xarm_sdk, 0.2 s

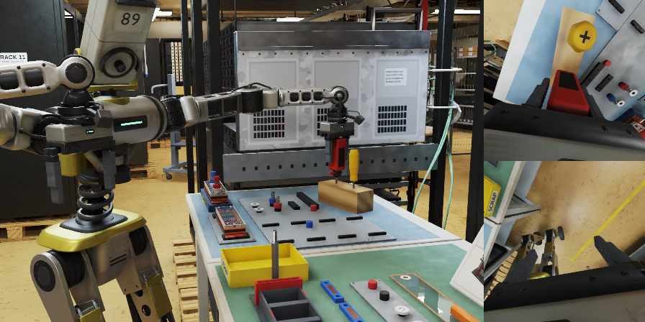R 272 -297 230, 0 0 -100, 0 -100 0, 110. L 426 638 153, 0 0 -100, -49 -87 0, 56. Base. Camera 946 -874 424, -50 85 -17, 86 51 -2
right.set_servo_cartesian([272.1, -296.6, 230.5, 180.0, 0.0, -0.1])
right.set_gripper_position(850)
left.set_servo_cartesian([425.5, 637.7, 153.4, 179.9, 0.2, -29.1])
left.set_gripper_position(431)
base.move(0.0, 0.0, 0.0)

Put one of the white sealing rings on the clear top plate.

right.set_servo_cartesian([272.0, -296.6, 230.5, 180.0, 0.0, -0.1])
left.set_servo_cartesian([426.1, 637.8, 169.5, 179.9, 0.3, -29.1])
